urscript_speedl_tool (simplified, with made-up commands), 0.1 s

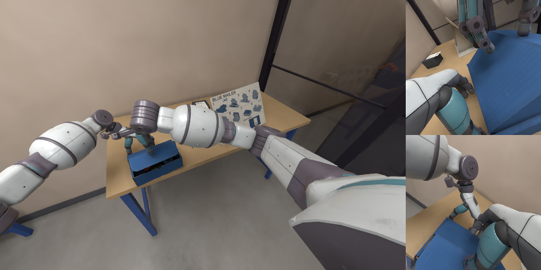R -251 482 461, 0 100 -1, -49 1 87, 55, tips 21 18 154, 30 94 155, 6 94 155. L -342 612 549, 9 98 -16, -84 -2 -54, 93, tips 21 -1 153, 30 -114 155, 6 -114 155. Base. Head -25 42. Camera 663, 0 67 74, 100 0 0

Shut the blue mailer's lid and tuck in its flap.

right: speedl(in_tool([0.002, 0.019, 0.016, -0.73, 0.07, 0.01]), a=5)
right: rq_move(159)
right: set_thumb([0.000, 0.000, 0.000])
right: set_index([0.000, -0.020, 0.000])
right: set_middle([0.000, -0.012, 0.000])
left: speedl(in_tool([0.000, 0.000, 0.000, 0.00, 0.00, 0.00]), a=5)
left: rq_move(56)
left: set_thumb([0.000, 0.000, 0.000])
left: set_index([0.000, 0.000, 0.000])
left: set_middle([0.000, 0.000, 0.000])
set_base([0.000, 0.000, 0.00])
set_head([0.00, 0.00])
